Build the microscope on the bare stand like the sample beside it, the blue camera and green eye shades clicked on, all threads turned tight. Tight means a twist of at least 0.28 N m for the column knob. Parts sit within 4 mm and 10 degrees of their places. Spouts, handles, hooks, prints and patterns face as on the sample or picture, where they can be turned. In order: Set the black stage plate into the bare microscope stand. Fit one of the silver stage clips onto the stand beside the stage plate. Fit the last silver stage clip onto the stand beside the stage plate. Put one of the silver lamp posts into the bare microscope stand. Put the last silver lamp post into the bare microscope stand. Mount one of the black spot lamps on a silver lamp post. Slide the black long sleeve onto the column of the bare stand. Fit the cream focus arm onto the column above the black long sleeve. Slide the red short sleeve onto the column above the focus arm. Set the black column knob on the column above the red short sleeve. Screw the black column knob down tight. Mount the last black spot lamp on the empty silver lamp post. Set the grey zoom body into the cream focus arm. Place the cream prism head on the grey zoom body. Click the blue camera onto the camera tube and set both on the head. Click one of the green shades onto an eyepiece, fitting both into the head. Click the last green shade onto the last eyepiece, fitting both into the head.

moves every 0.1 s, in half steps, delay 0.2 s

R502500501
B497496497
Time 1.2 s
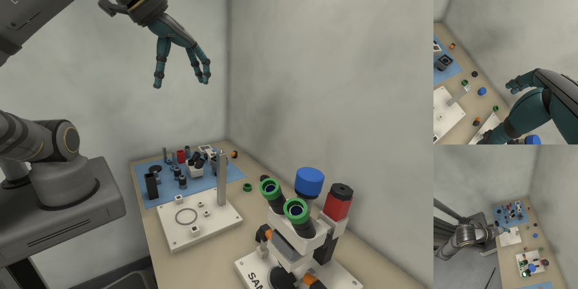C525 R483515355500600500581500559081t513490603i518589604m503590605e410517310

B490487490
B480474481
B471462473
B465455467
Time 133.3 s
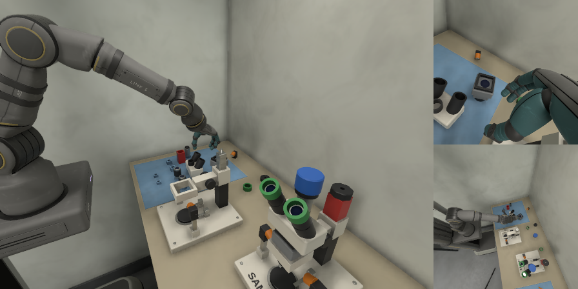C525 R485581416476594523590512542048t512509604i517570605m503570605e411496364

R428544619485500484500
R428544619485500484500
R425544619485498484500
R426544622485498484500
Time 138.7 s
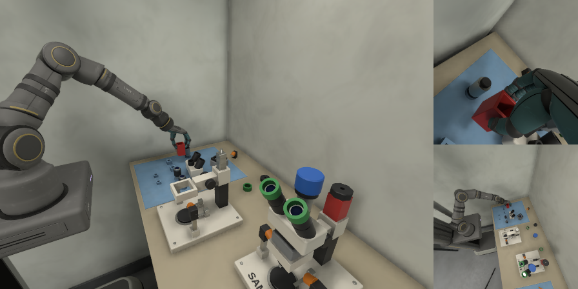C525 R459599458500600500591500542028t512519604i518560605m503560605e388506403

R537424388
R538428386
R538438386500498500500
R535450394
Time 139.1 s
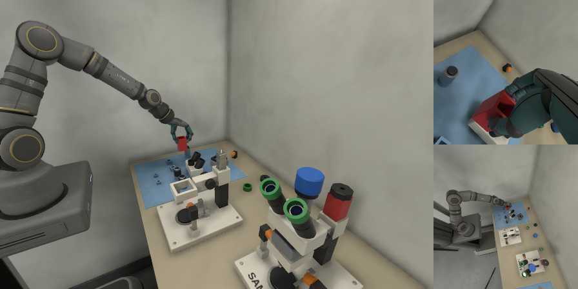C525 R464586442500600500590500543028t512519604i518560605m503560605e390495388

R525480424
R515506454
R507516480
hold
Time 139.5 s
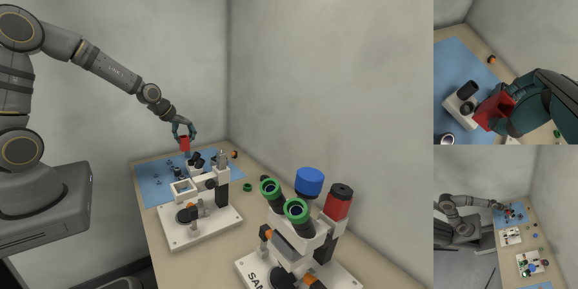C525 R469582427500600500590500544028t512519604i518560605m503560605e392491378

hold
hold
hold
R500500500 B504502500
B515508500
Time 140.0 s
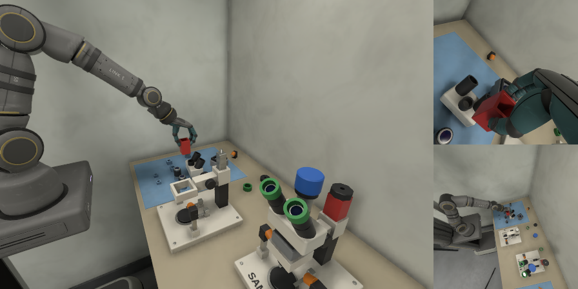C525 R469583427500600500590500544028t512519604i518560605m503560605e392491378

B529516500
B540523500
B544525500
B540523500
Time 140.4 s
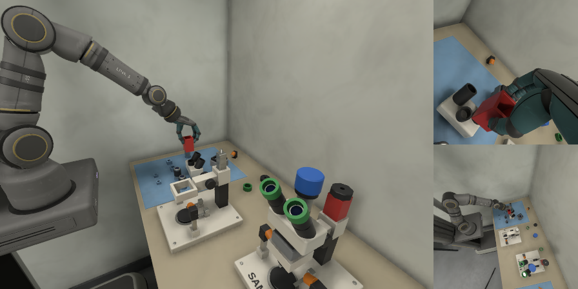C525 R475583436500600500590500544028t512519604i518560605m503560605e398492388

B528516500
hold
R498496493
hold
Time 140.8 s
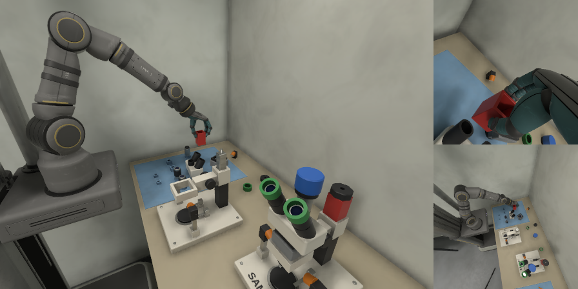C525 R483583448500600500590500544028t512519604i518560605m503560605e406491399

hold
hold
hold
hold
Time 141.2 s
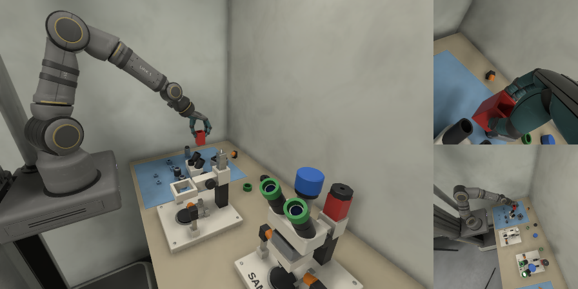C525 R482583447500600500590500543028t512519604i518560605m503560605e406492399

R501480498
R502460497
R507432480
R514418458
R525418426
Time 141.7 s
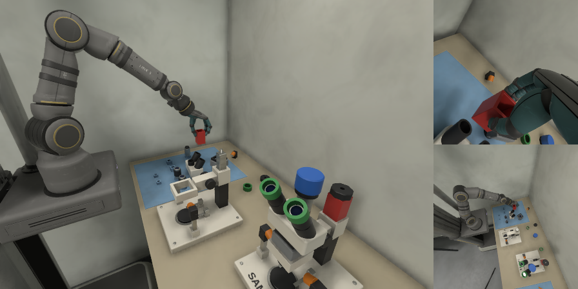C525 R483580447500600500590500543028t512519604i518560605m503560605e404490396

R532428401
R538442383499498502500
R541450376
R542454374
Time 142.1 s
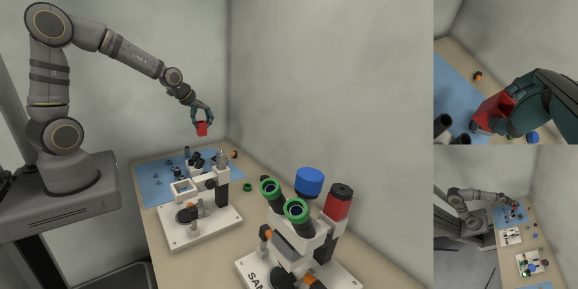C525 R486567436500600500590500543028t512519604i518560605m503560605e401488386

R543456372500498500500
R543456372
R543458372
R543458372
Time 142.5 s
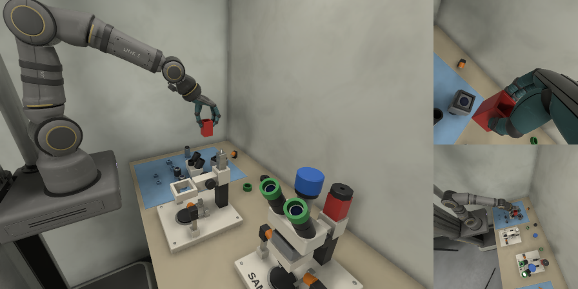C525 R494559413500600500590500544028t512519604i518560605m503560605e400487381

R543462372
R541470378500498500500
R539482389
R526504422
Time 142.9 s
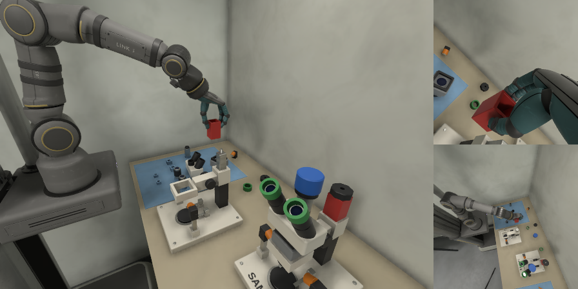C525 R500553393500600500589500545028t512519604i518560605m503560605e403487380

R515522456
R506524485
hold
R501506498
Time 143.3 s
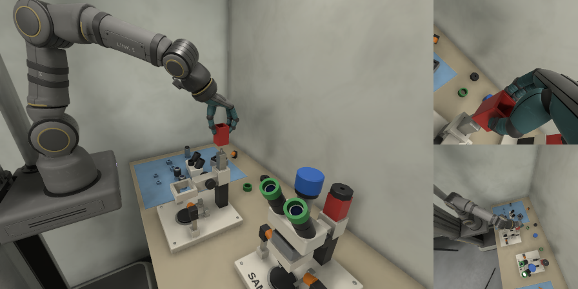C525 R504554383500600500589500546028t512519604i518560605m503560605e407488381

hold
hold
hold
hold
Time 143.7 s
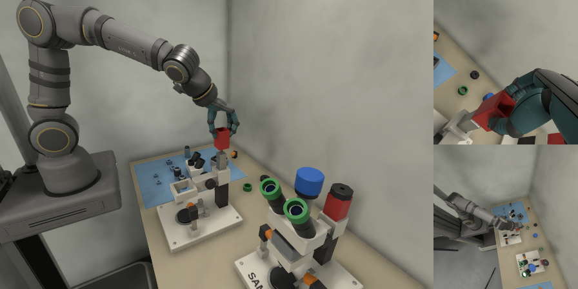C525 R504555383500600500589500545028t512519604i518560605m503560605e407489381

hold
R500500503
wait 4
R500502500
R498506499
R498512499
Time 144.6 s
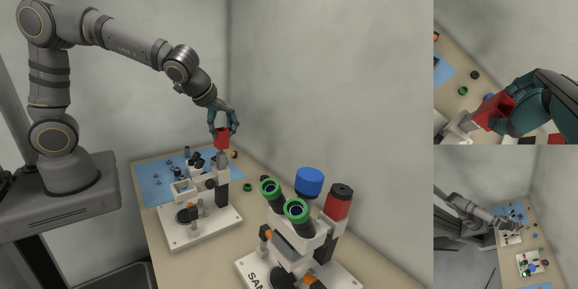C525 R504555383500600500589500545028t512519604i518560605m503560605e407488381

R500514500
R500514500
R503514500
R501514498
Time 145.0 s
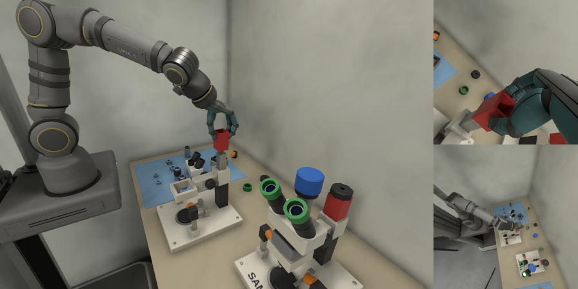C525 R503557383500600500589500546028t512519604i518560605m503560605e408489381

R501514498
R500514500
R500514500
R500512500
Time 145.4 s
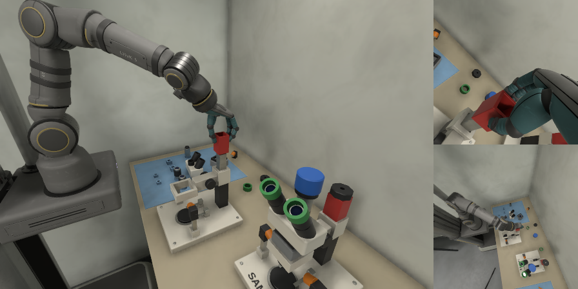C525 R503559383500600500589500546028t512519604i518560605m503560605e408489382

hold
hold
hold
hold
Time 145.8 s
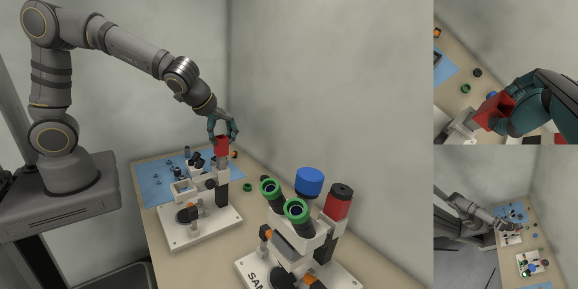C525 R503561383500600500589500545028t512519604i518560605m503560605e409489382

R501514498500502500500
R503526500500506500500
R501540498500508500500
R500544500500508500500
R500542500500508500500
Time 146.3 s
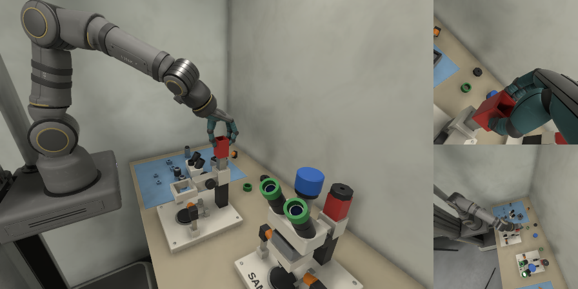C525 R504564383500600500590500544028t512519604i518560605m503560605e410489382

R500540500
R500532500
R500526500
hold
